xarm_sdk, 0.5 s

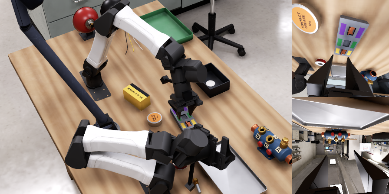R 272 -324 974, 92 21 -34, -29 93 -22, 75. L 268 -72 920, -2 -40 -92, 100 -6 1, 40. Camera -253 -1132 2148, 25 68 -69, 91 -41 -8
right.set_servo_cartesian([272.4, -323.6, 973.8, -147.4, 66.5, -132.1])
right.set_gripper_position(850)
left.set_servo_cartesian([267.8, -72.3, 919.7, 179.5, 23.5, 86.2])
left.set_gripper_position(449)

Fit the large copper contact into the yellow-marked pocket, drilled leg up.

left.set_servo_cartesian([250.2, -39.9, 962.3, 173.5, 22.7, 86.2])
